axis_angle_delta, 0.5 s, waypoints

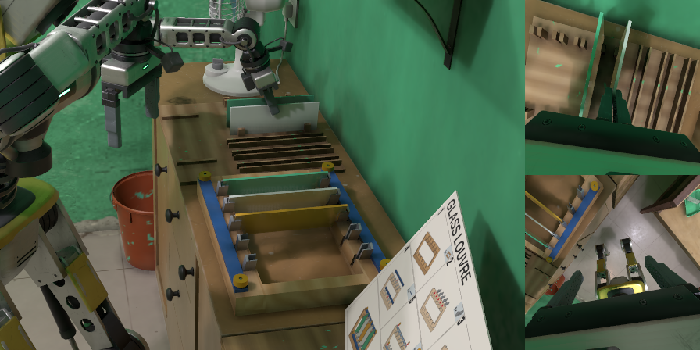R 278 -25 326, 0 0 -100, 0 -100 0, 110. L 274 641 76, 30 22 -93, 60 -80 0, 5. Base. Camera 908 -1082 941, -31 81 -50, 92 38 5

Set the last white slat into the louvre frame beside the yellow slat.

right position: 0.0 0.1 0.0; rotation: -0.38 -0.93 0.00 0.1
left position: 0.5 -1.2 5.9; rotation: 0.74 -0.11 -0.67 0.7; gripper: 0.0
base: 0.1 0.0 0.0
